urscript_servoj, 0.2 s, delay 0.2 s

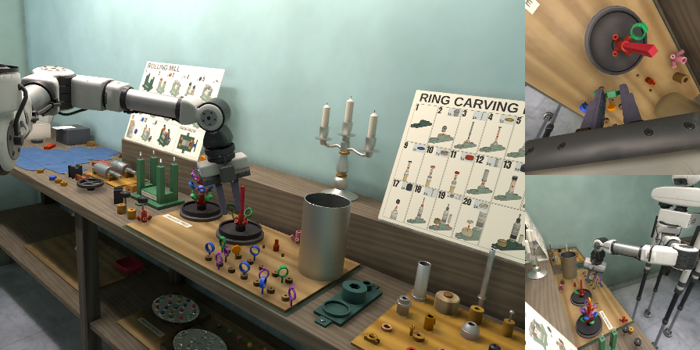R joints -48 97 93 113 90 73 60, 729 -99 108, 17 -14 -98, 79 -57 22, 23. Torso joints 683. Camera -34 -705 461, 80 54 -27, 58 -81 7
servoj([-0.8357, 1.6963, 1.6205, 1.9713, 1.5695, 1.2761, 1.0547])
rq_move(203)
set_torso([0.683])

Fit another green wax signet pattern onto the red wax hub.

servoj([-0.8397, 1.6277, 1.6154, 1.7056, 1.4220, 1.3522, 0.9247])
rq_move(205)
set_torso([0.685])
